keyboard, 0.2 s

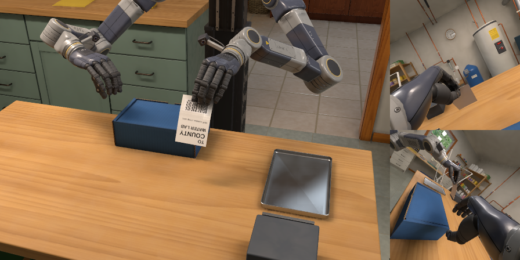R -236 499 1081, 36 87 -35, 68 -50 -54, 49, tips 15 15 124, 21 79 125, 4 79 125, -13 80 122, -28 82 109. L 4 447 925, -43 72 -55, 21 67 71, 0, tips 15 -41 124, 21 -52 126, 4 -52 125, -12 -49 121, -27 -49 109. Base. Camera 644, 0 50 87, 100 1 0

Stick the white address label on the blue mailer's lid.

L> a27 f3 w39 k3 j1
